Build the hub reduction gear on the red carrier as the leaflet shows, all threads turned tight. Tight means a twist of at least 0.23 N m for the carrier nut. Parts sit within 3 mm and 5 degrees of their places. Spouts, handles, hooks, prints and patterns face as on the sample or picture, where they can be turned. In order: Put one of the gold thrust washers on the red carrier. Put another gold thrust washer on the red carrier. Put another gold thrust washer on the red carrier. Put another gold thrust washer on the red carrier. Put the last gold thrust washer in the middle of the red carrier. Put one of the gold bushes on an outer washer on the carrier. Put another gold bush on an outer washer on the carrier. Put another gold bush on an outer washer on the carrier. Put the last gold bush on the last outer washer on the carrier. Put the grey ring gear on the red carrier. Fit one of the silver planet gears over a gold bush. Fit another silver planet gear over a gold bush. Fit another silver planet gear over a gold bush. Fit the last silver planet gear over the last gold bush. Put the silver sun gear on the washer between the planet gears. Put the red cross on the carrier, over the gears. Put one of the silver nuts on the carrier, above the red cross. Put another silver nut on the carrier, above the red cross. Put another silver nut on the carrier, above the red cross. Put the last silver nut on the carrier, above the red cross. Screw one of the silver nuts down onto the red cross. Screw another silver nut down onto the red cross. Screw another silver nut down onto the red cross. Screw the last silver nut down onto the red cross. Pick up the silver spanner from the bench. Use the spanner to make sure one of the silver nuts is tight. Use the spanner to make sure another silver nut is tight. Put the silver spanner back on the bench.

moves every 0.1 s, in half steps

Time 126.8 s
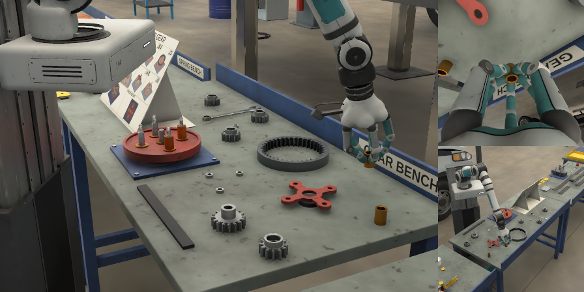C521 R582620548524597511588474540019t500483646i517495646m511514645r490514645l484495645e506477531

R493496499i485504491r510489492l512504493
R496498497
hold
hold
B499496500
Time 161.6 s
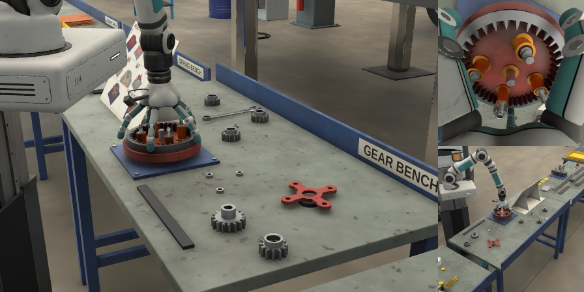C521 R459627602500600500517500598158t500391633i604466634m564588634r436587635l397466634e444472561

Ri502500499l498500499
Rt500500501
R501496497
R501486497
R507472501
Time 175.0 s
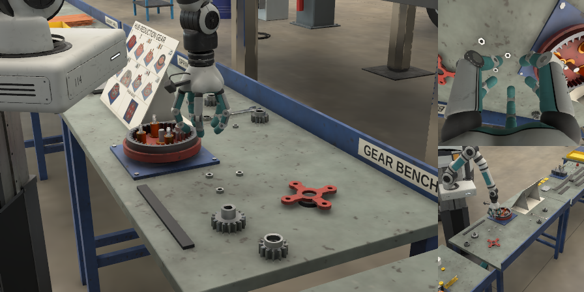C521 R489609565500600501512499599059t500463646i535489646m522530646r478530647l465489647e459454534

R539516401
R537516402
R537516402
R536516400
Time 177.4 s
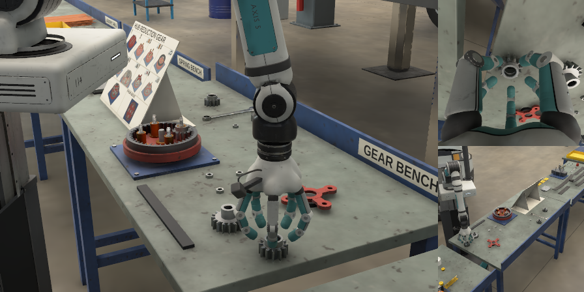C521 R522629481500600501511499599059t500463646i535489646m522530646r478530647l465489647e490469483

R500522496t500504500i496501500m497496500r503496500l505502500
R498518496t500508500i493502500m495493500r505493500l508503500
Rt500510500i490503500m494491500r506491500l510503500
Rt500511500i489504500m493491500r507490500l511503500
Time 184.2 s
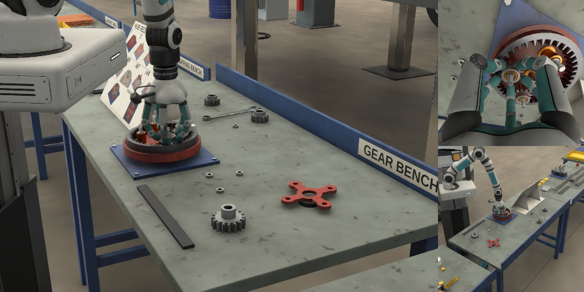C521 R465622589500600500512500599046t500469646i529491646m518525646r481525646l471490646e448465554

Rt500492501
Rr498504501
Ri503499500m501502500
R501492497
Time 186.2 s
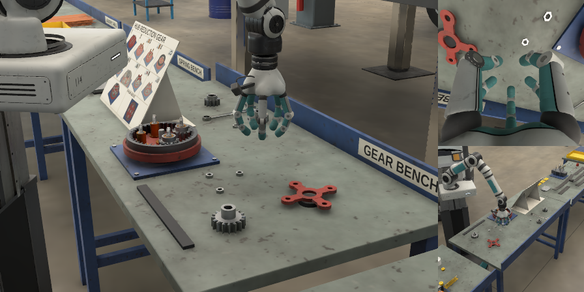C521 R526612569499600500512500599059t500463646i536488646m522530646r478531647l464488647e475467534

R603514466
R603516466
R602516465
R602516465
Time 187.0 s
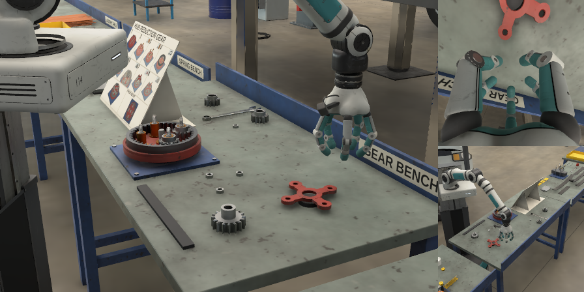C521 R571620554499600500512500599059t500463646i536488646m522530646r478531647l464488647e495493524

R577512474
R556508481
R534504488
R518500492
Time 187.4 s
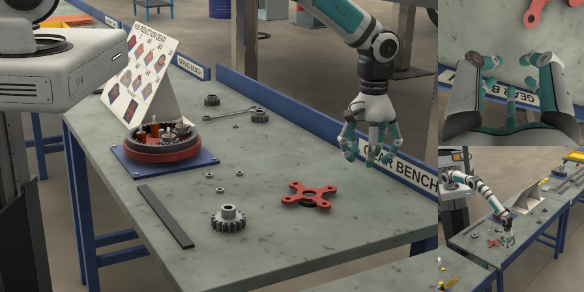C521 R582622551499600500512500599059t500463646i536488646m522530646r478531647l464488647e499506521

hold
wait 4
R497496499
hold
hold
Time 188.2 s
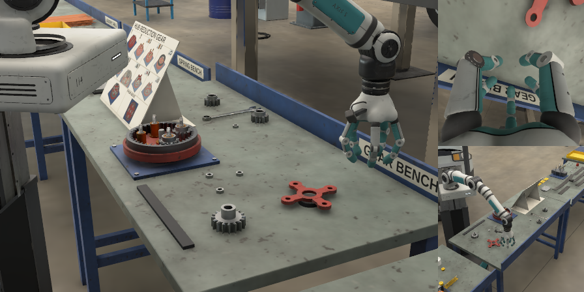C521 R583622551500600500512500599059t500463646i536488646m522530646r478531647l464488647e500507521

hold
B499501500
B498504500
B495508500
B492512500
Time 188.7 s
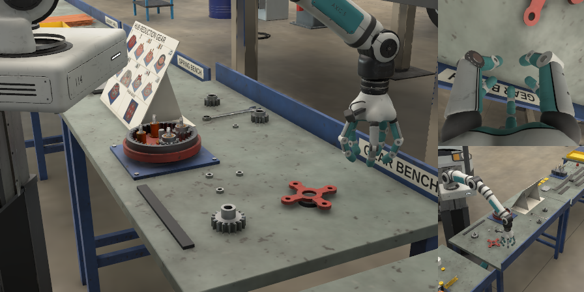C521 R582622552500600500512500599059t500463646i536488646m522530646r478531647l464488647e499507523

B489516500
B486521500
B484524499
B482528499
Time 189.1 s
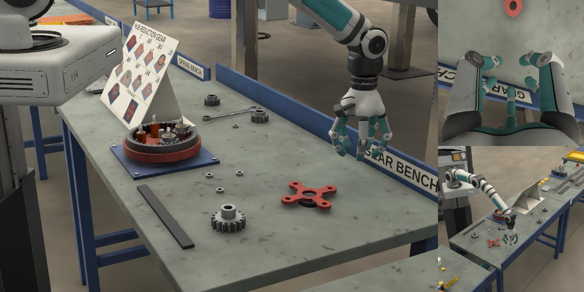C521 R578622562500600500512500599059t500463646i536488646m522530646r478531647l464488647e495507532

B479531500
B477534500
B476536500
B474539499
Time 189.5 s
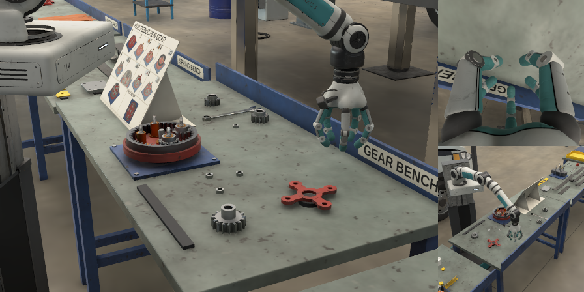C521 R571621577500600500512500599059t500463646i536488646m522530646r478531647l464488647e488507547

B472541499
B471543499
B471545500
B470546500
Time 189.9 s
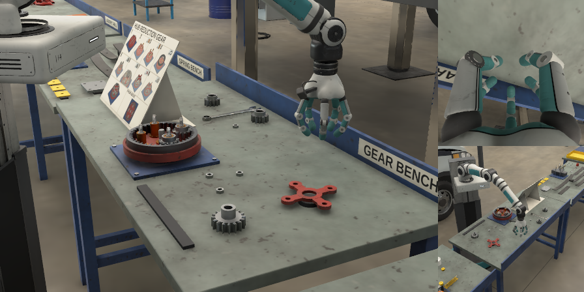C521 R562621597500600500512500599059t500463646i536488646m522530646r478531647l464488647e478507567

B469546500
B469546499
B469546499
B470546499
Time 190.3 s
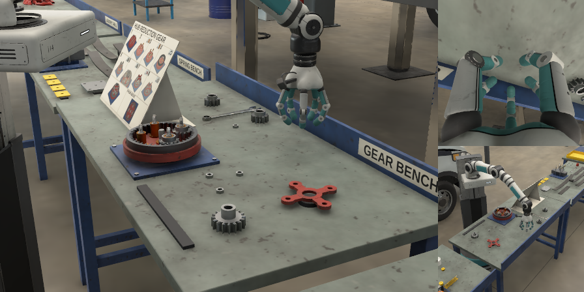C521 R552621619500600500512500599059t500463646i536488646m522530646r478531647l464488647e469507589

B470545500
B471544500
B472542500
B474540499
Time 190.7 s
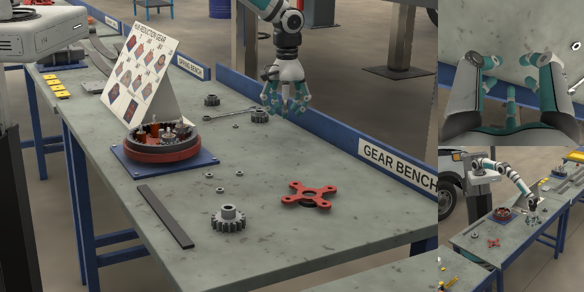C521 R543622639500600500512500599059t500463646i536488646m522530646r478531647l464488647e459507610

B475538499
B477535500
B479532500
B481529500
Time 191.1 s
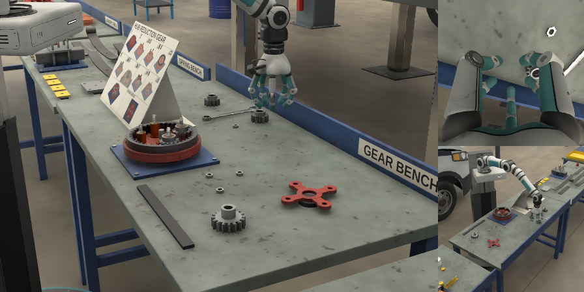C521 R535622656500600500512500599059t500463646i536488646m522530646r478531647l464488647e452507626

B483526499
B485522500
B488518500
B491513500
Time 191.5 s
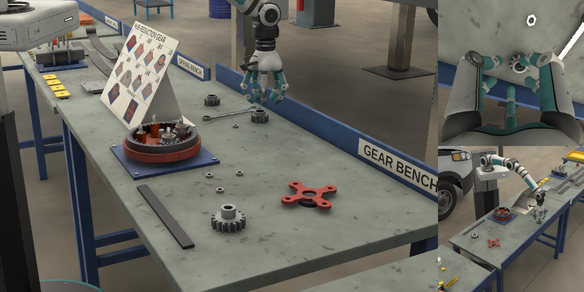C521 R531622667500600500512500599059t500463646i536488646m522530646r478531647l464488647e447507637

B493509500
B496506500
hold
hold
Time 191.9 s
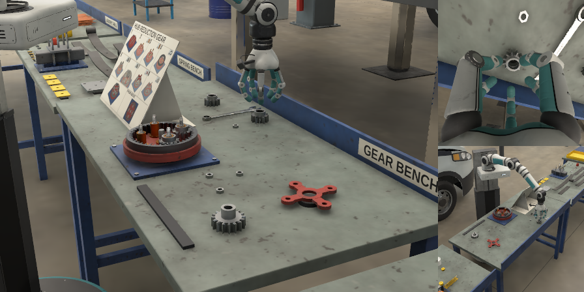C521 R529621670500600500513500599059t500463646i536488646m522530646r478531647l464488647e446507640

hold
hold
R496496500
hold
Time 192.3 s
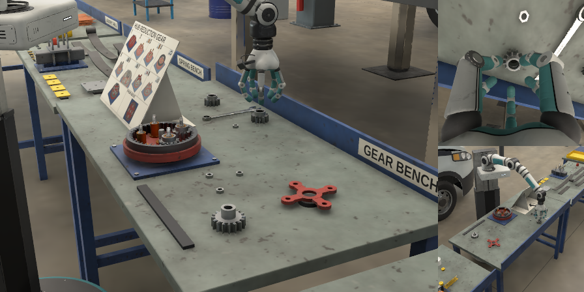C521 R529622670500600500513500599059t500463646i536488646m522530646r478531647l464488647e446507640

hold
hold
R495514498
R491528500
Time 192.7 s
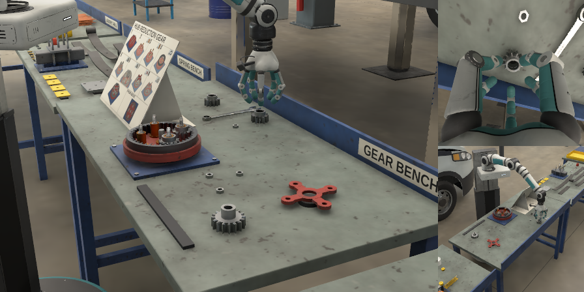C521 R529624670500600500513500599059t500463646i536488646m522530646r478531647l464488647e446508640

R491532500
R494522501
R496512500
hold
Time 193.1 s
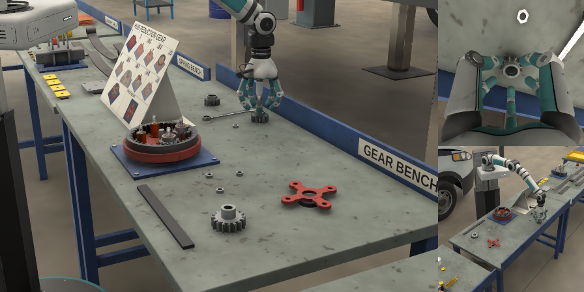C521 R528628670500600500513500599059t500463646i536488646m522530646r478531647l464488647e446512641

hold
R496496497
hold
hold
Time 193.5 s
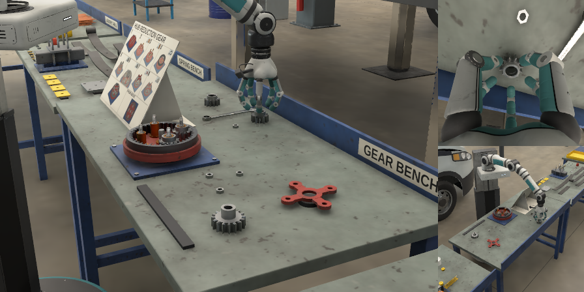C521 R528628670500600500513500599059t500463646i536488646m522530646r478531647l464488647e446511641

R497514499502500499500t500501500i499501500m499499500r501498499l502501499
R497526499t500505500i496502500m497496500r504495499l506502499
R496520497t500508500i493503500m495493500r505492500l509503500
Rt500511500i490503500m494492500r507491500l511503500
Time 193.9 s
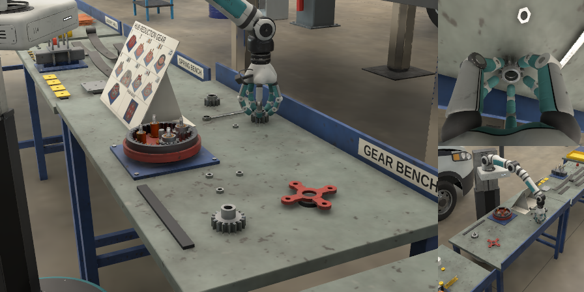C521 R528632670500600500512500599047t500469647i532490646m519526646r481526647l470490647e446515641

Rt500511500i489503500m494491500r507491500l511503500
Rt500505500i490503500m497496500r503496500l505502500
Rt500504500i496501500m497496500r503496500l505502500
Rt500501499m499499499r501498499l501501499
Rt500506497i493502496m495493496r506492496l508503496
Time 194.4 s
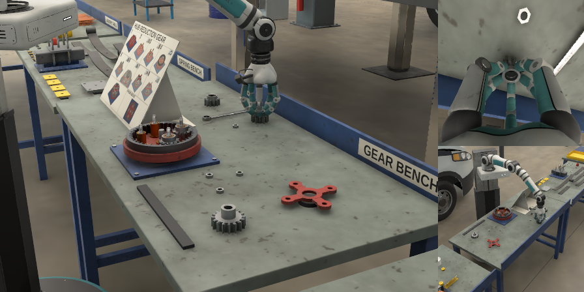C521 R528632670500600500513500599033t500476647i523492647m515520647r486520647l477493647e446514641

R496496497t500511495i486505492m491487492r509487492l515505492
R496486497t500513494i483506490m489485491r511484490l518506491
R493474495t500513494i483506491m489485491r511484490l517506491
R482458487
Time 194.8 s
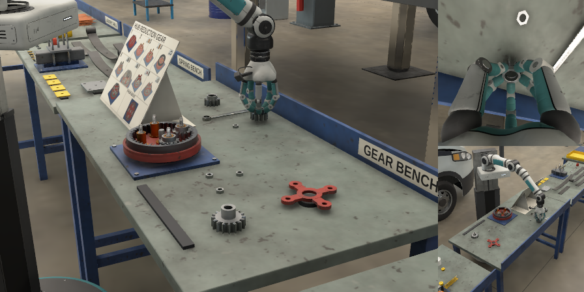C521 R527630670500600500512500599029t500478646i521493645m514519646r486518646l479493646e446512641

R469446476
R449442462r512485490l517505491
R433448448
R419458440
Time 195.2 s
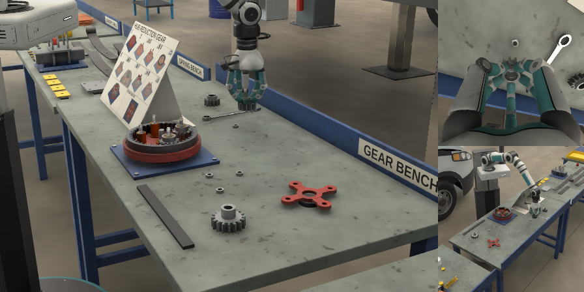C521 R516619661501600501512499599029t500478646i521493645m514519646r487519646l479493646e443491638

R413466434t500511494i485505492m489486491r511486490l516505491
R412472432
R412472432
R411472433
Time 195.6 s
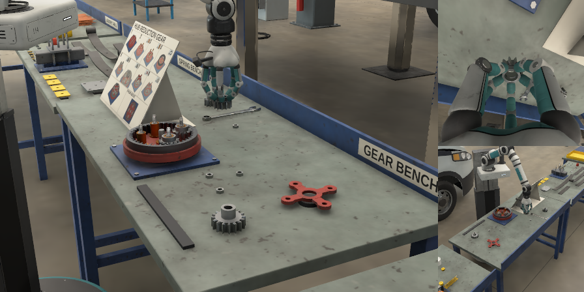C521 R497613647501600501513499599029t500478646i521493645m514518646r487518646l479493646e436472631

R412470435t500512494m488486491
R412470435i484506491r512485490l517505491
R412472432
R412472432
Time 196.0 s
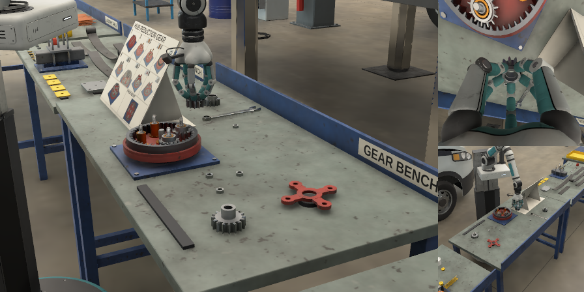C521 R480608635501600501512499599029t500478646i521493645m514519646r487518646l479493646e427459624

R413472434
R413474434
R415478437
R426486445
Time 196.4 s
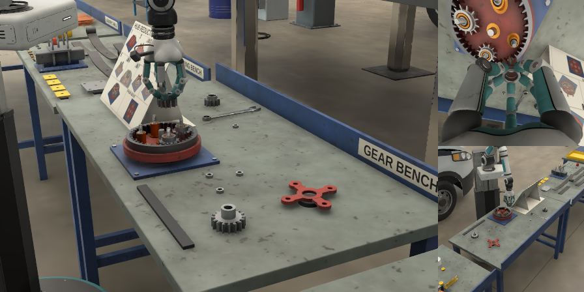C521 R460603620501600501512499599029t500478646i521493645m514519646r487518646l479493646e417449616

R441498455
R463508470
R481512486
hold
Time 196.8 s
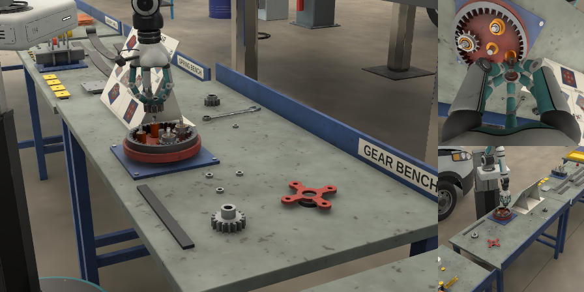C521 R453605615500600501512499599029t500478646i521493645m514519646r487518646l479493646e415447613

R496500497
hold
hold
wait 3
R498498496
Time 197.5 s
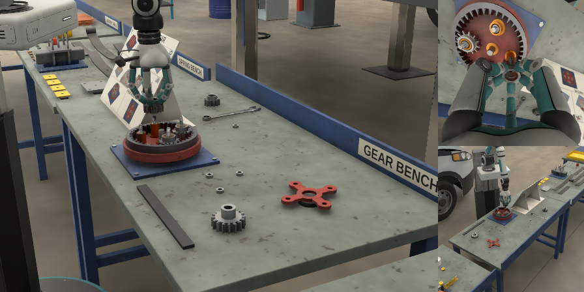C521 R453605614500600500512500599029t500478646i521493645m514519646r487518646l479493646e415448613

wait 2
R497498499m487486490r512486490
hold
R497500499
R500506500
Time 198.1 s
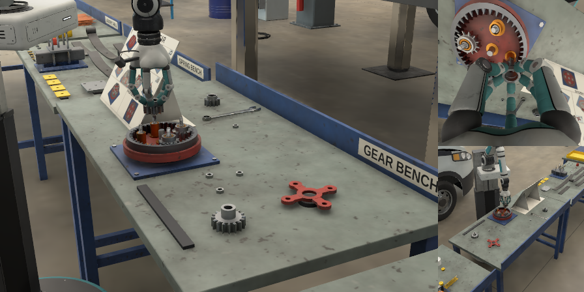C521 R453606614500600500512500599029t500478646i521493645m514519646r487519646l479493646e416448613

R502516499499502498500
R499526498
R496532497500500500500
R496534497
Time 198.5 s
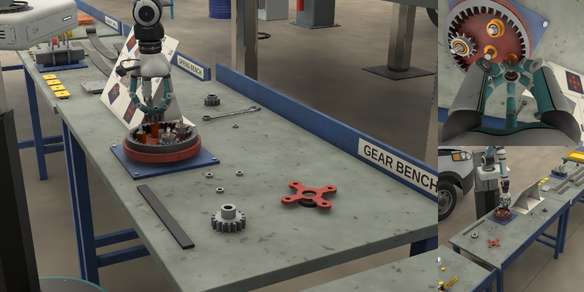C521 R453612614500600500513500599029t500478646i521493645m514519646r487519646l479493646e421452613

R499534498
R499534498
R497528499
R497522499
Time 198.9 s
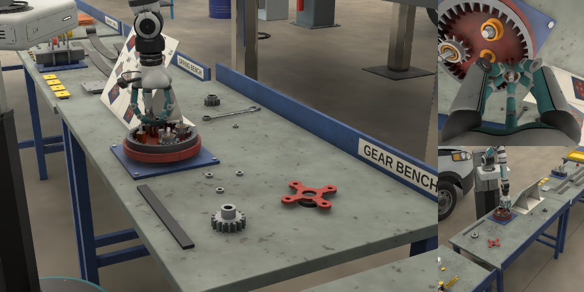C521 R453619614500600500513500599029t500478646i521493645m514519646r487519646l479493646e427458613

R497514499
R497508499
R499502498
hold
hold
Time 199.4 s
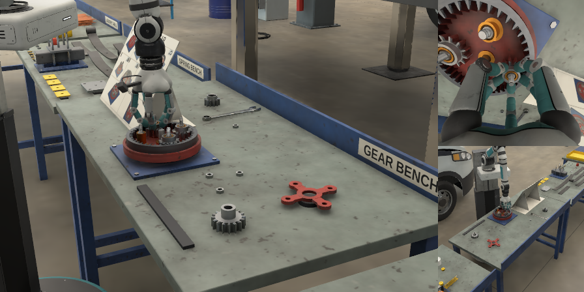C521 R453622614500600500513500599029t500478646i521493645m514519646r487519646l479493646e429460613

R497500499t500510495i488505494m491489493r510489493l513504493
Rt500503498i496502498m497496498r503496498l504501498
Rt500499500i501500500m500501500r499500500l499500500
hold
Rt500499500m500501500r500501500
Ri501500500m500501500r500501500l499500500
Rt500497500i503499500m502502500r499503500l497499500
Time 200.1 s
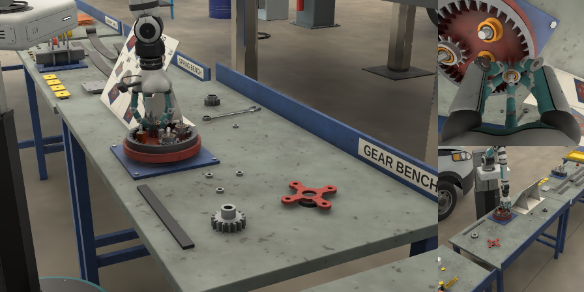C521 R453622615500600500513500599034t500476646i523492646m515520646r485520646l477492646e429460614

Rt500492500i507498500m504506500r496506500l492497500
Rt500489500i510497500m506509500r493510499l489497500
R498498496t500490501i510497501m506509501r491512500l490497501
Rr494507500
